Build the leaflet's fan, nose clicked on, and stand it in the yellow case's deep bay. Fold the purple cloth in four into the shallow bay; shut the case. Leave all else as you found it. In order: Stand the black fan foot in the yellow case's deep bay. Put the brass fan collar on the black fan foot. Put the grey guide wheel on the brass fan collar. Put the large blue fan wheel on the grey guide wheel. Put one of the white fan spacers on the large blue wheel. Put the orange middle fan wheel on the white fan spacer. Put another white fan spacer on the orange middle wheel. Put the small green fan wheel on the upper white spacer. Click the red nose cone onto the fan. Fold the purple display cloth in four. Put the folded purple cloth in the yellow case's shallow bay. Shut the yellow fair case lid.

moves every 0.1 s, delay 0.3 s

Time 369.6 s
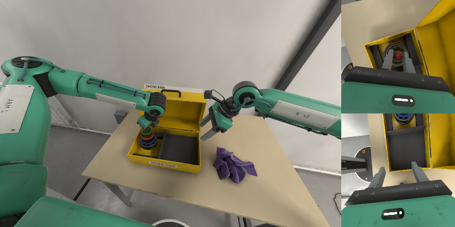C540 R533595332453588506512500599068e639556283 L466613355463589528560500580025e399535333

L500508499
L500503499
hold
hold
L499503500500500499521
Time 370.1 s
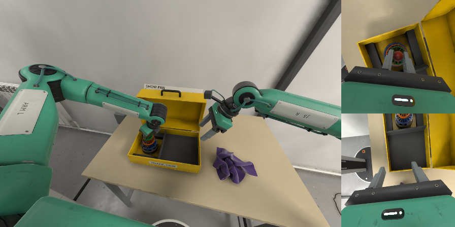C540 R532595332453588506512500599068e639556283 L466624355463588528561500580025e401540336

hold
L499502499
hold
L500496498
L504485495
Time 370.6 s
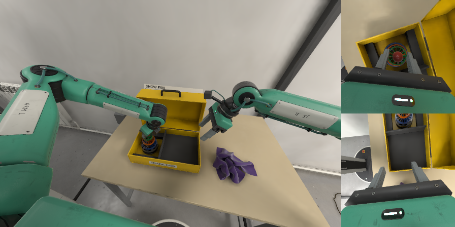C540 R533595332453588506512500599068e639556283 L466625355463588528561500580046e401540336

L508473492
L510469492
L509472492e508483498
L505483495e507489499
hold
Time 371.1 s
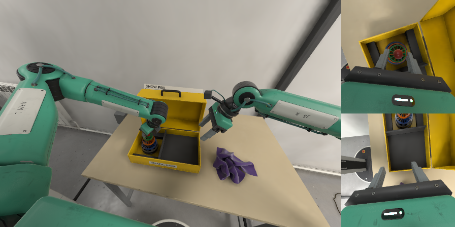C540 R533595332453588506512500599068e639556283 L468619353463589528561500580046e401537335

hold
hold
B500500498
B497505491
B492513477
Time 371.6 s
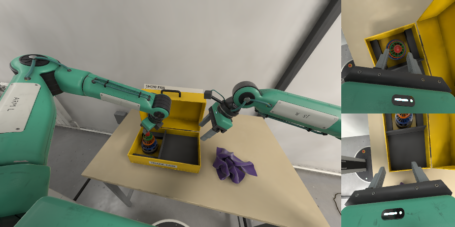C540 R533595332453588506512500599068e639556283 L470611352463589528561500580046e403533335

L498498498 B486522462
L497498497501500500500 B482530449
B479536439
B477539433
B477539432
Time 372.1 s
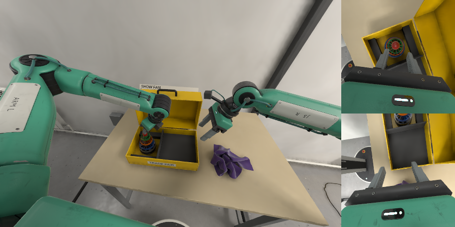C540 R532595332453588505512500599068e638556282 L470611351463589528561500580046e402532334

B479538434
B481534441
B484527453
B488519467
B493510482
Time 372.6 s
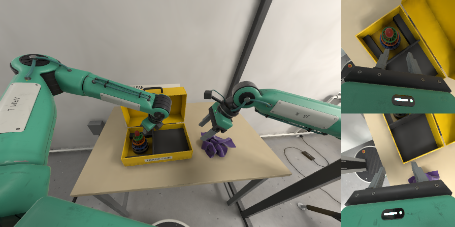C540 R533595332453588506512500599068e639556283 L470611352463588529560500580046e403533335

hold
hold
hold
hold
L499498498
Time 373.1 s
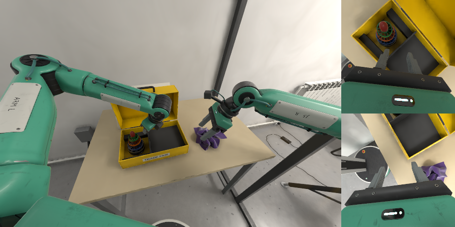C540 R533595333453588506512500599068e639556283 L470611352463588529561500580046e403533335

hold
hold
R501501501500501500497 L502500500
R508507508499506498500 L509504505499497498500
R517515516499512495496 L519508512498494497500
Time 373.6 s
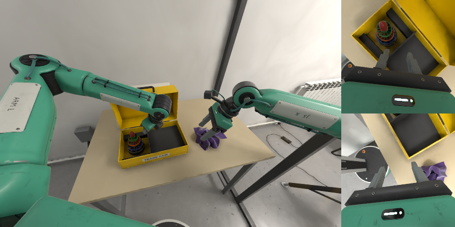C540 R533595332453588506512500599068e639556283 L470611352463588529560500580046e403533335

R525523524499517493500 L530513518497491495500
R531529529498521492495 L537516521496489494500
R534531529497523492500 L540517521496488493500
R535530527496523492495 L541517520497488492500e533517511
R535530526496523492500 L541517520498488492500
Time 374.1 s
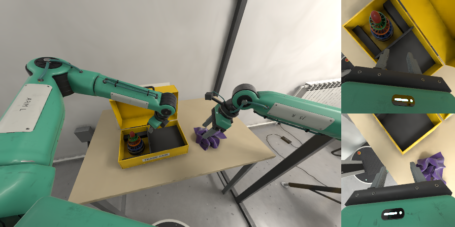C540 R539602339460591511528500596061e639556282 L478615357465591523554500584046e410536338

R534530526495523492496 L542517520498488492500
R534530526494523493500e493504509 L542518520498488492500
R534530526494522494500 L541517520498488492500
R534530525494522494500 L541517520499488492500
R534530524493523494500 L542517521499488491500e538522501
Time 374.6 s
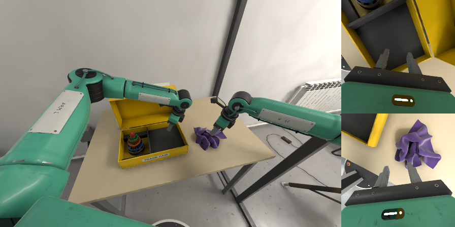C540 R559619354481597516566501575047e638559283 L501625369473596509532500595046e428546344

R533529524493523495500 L542517521500488491500e539521499
R531528523493521496497 L542516521501488491500
R525523518494517497500 L542517521501488491500
R518516513496513498500 L540516520501488492500
R509508506498507499500 L532513516501490493500
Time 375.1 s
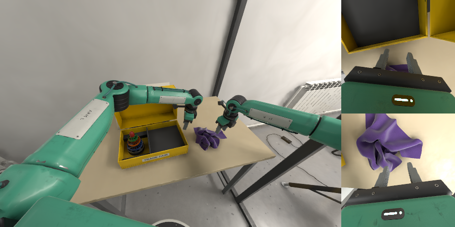C540 R578637368496600507592501540047e633564289 L524635380486599501510501600046e448558345

R502501501 L523508511501493495500
L511504506
hold
L498499500501500499500
hold
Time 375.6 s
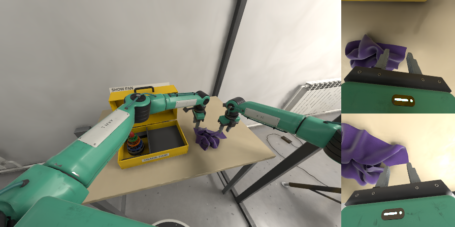C540 R587645374500600500598500521044e628568293 L543643390499600499490501600046e467569340

hold
hold
hold
R498499500 L498498499
R497498500 L497498499
hold
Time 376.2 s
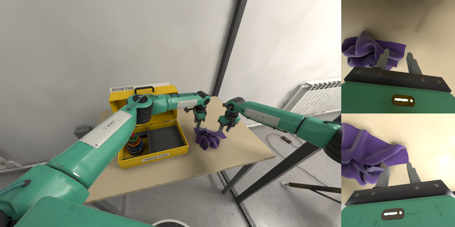C540 R587645375500600500598500521044e628568293 L544644391500600500490500599046e468569340

R498498499500501500500
hold
R499499499
R501503498500501500496 L500502499500501500494
R505510496500503499500 L501510498500505500500
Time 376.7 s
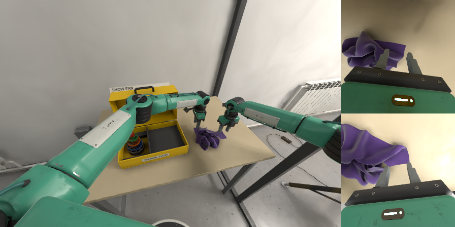C540 R586645375500600500598500521044e628568293 L544643391500600500490500599046e467569340

R507517496500504499500 L502518497500507500500e511511495
R504523497500503500500 L501523498e511513494
R501523498 L500522499500502500500
R499517499 L498517499
R499511499 L499511499
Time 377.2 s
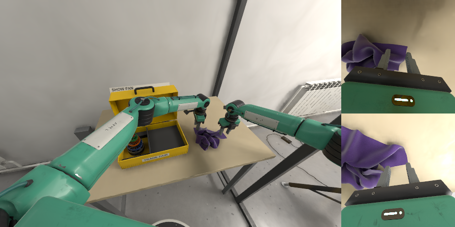C540 R589650374500600500599500517040e628570293 L545649390500600500496500600040e469572339

R499508499 L499509498
R499506499500500500492 L499506498500499499492
R499504499500499500500
R499504499500498500490 L499503499500498500490
R500504499499498500490 L499503499500497500490
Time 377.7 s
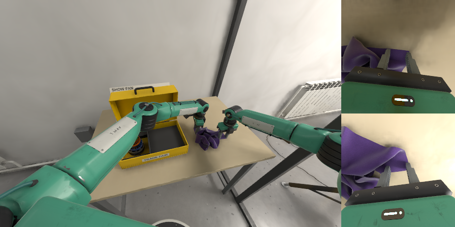C540 R589658374500600500599500516040e627574293 L545657390500600500497500600040e472577338

R500504499499498500490 L499503499500497500490
R499504499500497500493 L498503499500498500493
R499504499500497500491 L498503499500498500490
R499504499500498500500 L499503499500497500500
R499504499500498500495 L499503500500497500495
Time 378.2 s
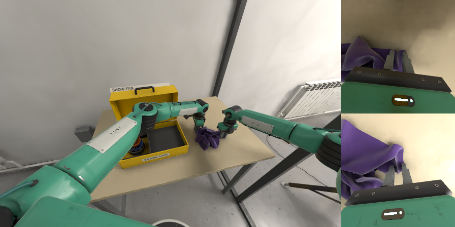C540 R589658374500600500598500519015e627574294 L545657391500600500493500600015e472577338

R500504498499497500495 L499503499500498501495
L498503499500498501500
R500504499500499500500 L498503499500499500500
hold
hold
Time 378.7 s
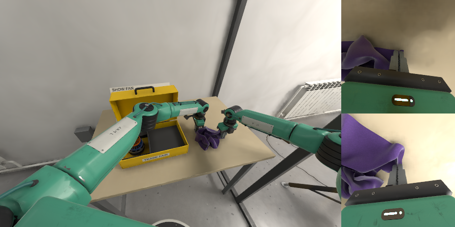C540 R589658374500600500597500524002e627575294 L545657391500600500489500599002e473577338

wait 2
R500494499 L498493499500501500500
R500482499 L498483499500502500500
R499471500500499500500 L497473500500502500500
R499465499500498499500 L496468498500502500500e496482504
R499462500500496499500 L495464498e494479504
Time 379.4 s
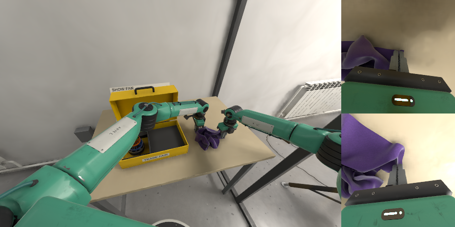C540 R589658374500600500597500524002e627574293 L545656390500600500489500599002e471577338

R500460502500493500500 L494462498e493479504
R501457504500486500500 L492457499e491477504
R502454505500479500500 L491454498
R502453507500475500500 L489453498
R502455508500473500500 L488455497500501500500
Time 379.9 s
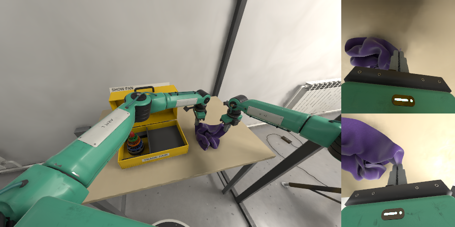C540 R589641374500600500596500529002e630565292 L544641390500600500492500600002e466566341

R501458509499472500500e490481508 L487458497e488478501
R501462509499472500500 L487462496e491480501
R501466510500472500500 L488467496e491484500
R502469511500472500500 L488470495e491486500
R501471511500472500500 L489471495e491486499
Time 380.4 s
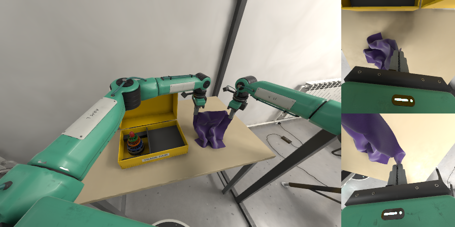C540 R591617378500600500575500567002e628554293 L539617389500600500493500600002e457552343

R500473511501473500500 L489473494
R501477510501474499500 L489475494
R501480509500476499500 L490478494
R500484508500481500500 L492483496
R499489506500486500500 L495488497
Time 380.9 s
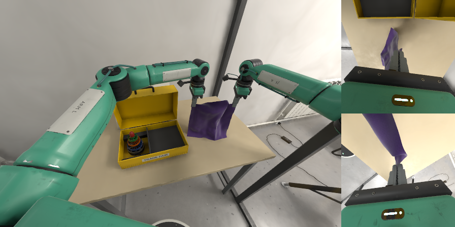C540 R592598386500600500525500597002e623547297 L533598387500600500493500600002e450543343

R499494502500492500500 L497493497
L498497498500501500500
hold
hold
R499499499
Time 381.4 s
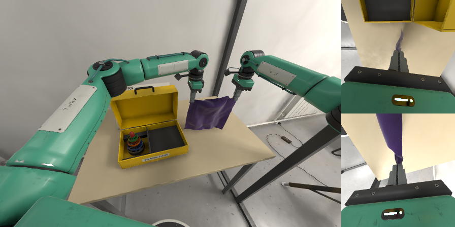C540 R593591390500600500493500600002e619545300 L529590385500600500493500600002e446539342

hold
hold
hold
hold
hold
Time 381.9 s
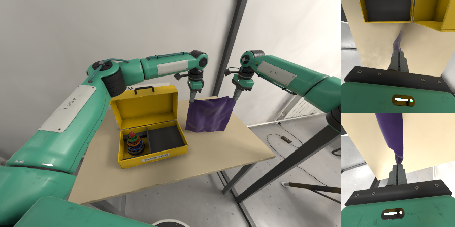C540 R593591390500600500493500600002e619545300 L529590385500600500493500600002e446539342

hold
hold
hold
hold
R500504488 L500504488
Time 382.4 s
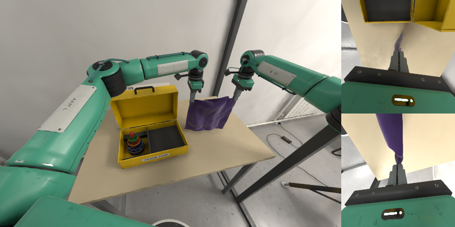C540 R593591390500600500493500600002e619545300 L529590385500600500493500600002e446539342

R501510477 L501511477e494503501
R503515469 L501515469e493505502
R503518465 L501517465e493506502
R502520464500500500500 L501520465e494508502
R501521465 L501522465e496509502
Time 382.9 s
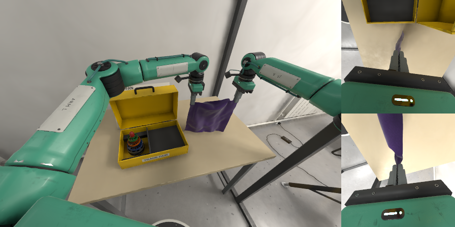C540 R593593386500600500493500600002e624546296 L530592382500600500493500600002e444539342

R501523467 L501523466499500500500e498510502
R502525468 L501525467e499511502
R502526469 L501527469
R501528470 L501528470
R501529472 L501529472
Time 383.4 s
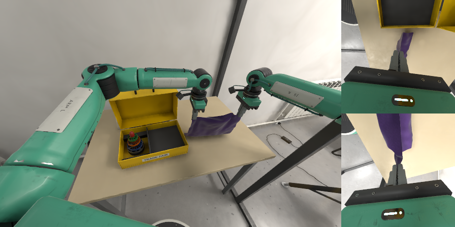C540 R595606367500600500493500600002e637551283 L531605362500600500493500600002e440542344

R501528474 L500529474
R500525479 L500525479
R500519484 L500518484e503509501
R499509491 L499510491e504502500
R499502497 Le501502500
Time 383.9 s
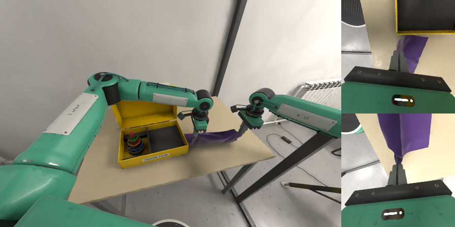C540 R596622351500600500493500600002e646558273 L532621347500600500493500600002e440550345

L499499499
hold
hold
hold
R497502510 L496503510
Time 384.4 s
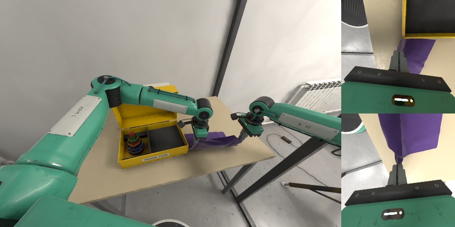C540 R596627347500600500493500600002e647560270 L532626343500600500493500600002e441552345

R494507522 L493507521
R492512531e482504527 L491512531500499500500
R492515536e477505532 L491516536
R493517536 L492518535
R494519534 L493519533e502513501
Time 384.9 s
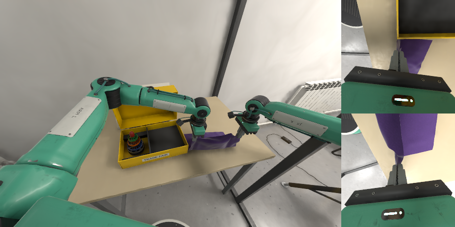C540 R595630354500600499493501600002e645561274 L531628349500600500493500600002e440554345

R495520532501499500500 L495520532e506512501
R496522530 L497522530
R497524526 L498524526
R498524522 L498525522
R498525515 L498525514
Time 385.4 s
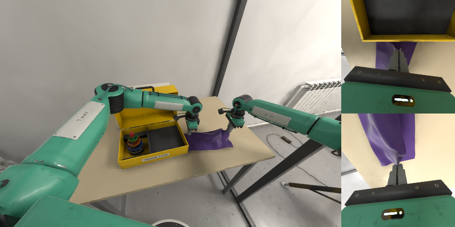C540 R592639371500600499493501600002e633565289 L528638366500600499493501600002e440560345

R498524508 L499523508
R499519500 L500519501
R500513496500500500508 L500513496501500499508e504507499
R500507497 L499507496
R499504500500500500508 L499502501500500500514
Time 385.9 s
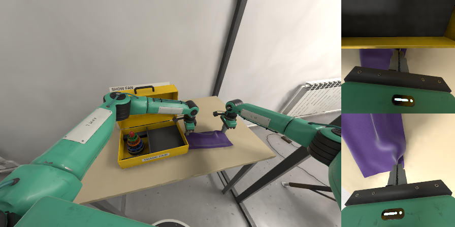C540 R591654382500600500492500600002e623573297 L527653377500600499493501600002e444569344

R499499504 L498500504
R499498504501500500508 L499498504500500500508
R498498503 L499498503
R499498503 L499498503
R499499502 L499499502
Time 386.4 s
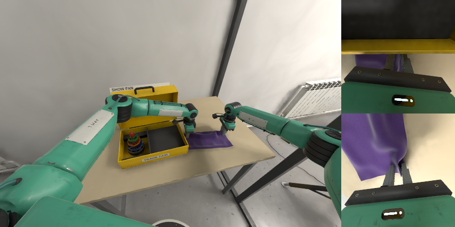C540 R592658382500600500492500600026e622576297 L527657377500600500493500600026e445571344

R499499500
hold
hold
hold
hold
R499492505 L498492505
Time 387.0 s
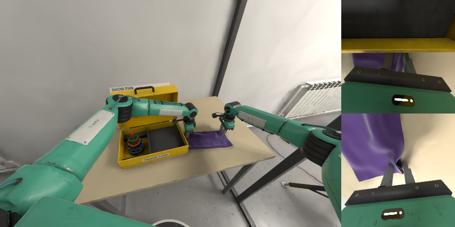C540 R591657383500600500492500600026e621576298 L527656379500600500493500600026e446571344

R498483510 L498484510
R497471506500498499500 L498473507
R495465499500495499506 L496464499e495480502
R488472493500485500500 L489458491500501500500
R482485488500474500505 L481457486500502500500
R479494488500470500500 L474458485500502500500
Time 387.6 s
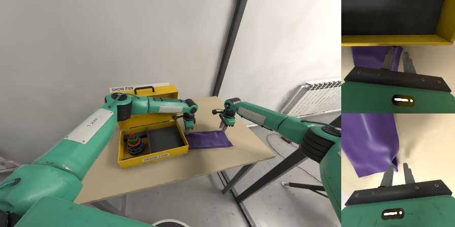C540 R591651386500600500491500600026e619573299 L527650382500600500493500600026e445569344

R478497488500470500505 L471459485500502500500e469475498
R478498488499469500500 L469459487499503500500
R478497487500469500504 L467459489499503500500
R478497487500470500500 L467460492499503500500
R479497488500470500503 L466460494500503501500
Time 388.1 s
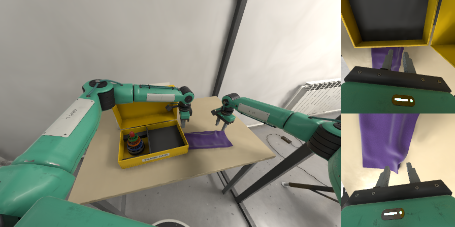C540 R582643382500600500449500586043e622569298 L517627376500600501496499600026e430554344

R478497488500469500500 L465461496500503501500e469481489
R479497487500470500500 L464461498499503500500e470482488
R479497487500470500500 L463462500499503500500
R480498489500471500500 L463463501500503500500
R483498491499476500500 L463464503500504501500
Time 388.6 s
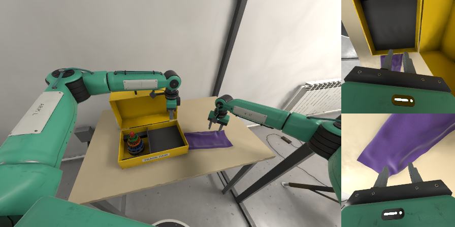C540 R570642375500600500409500542050e621568299 L498606372500600501502499600026e411543340

R488498492499482500500 L462465505500504501500
R494498495500490500500 L462466508500504500500e480490487
R498499498 L461467510500504500500e482490487
L460469512500504501500e484492488
L460472515500504501500
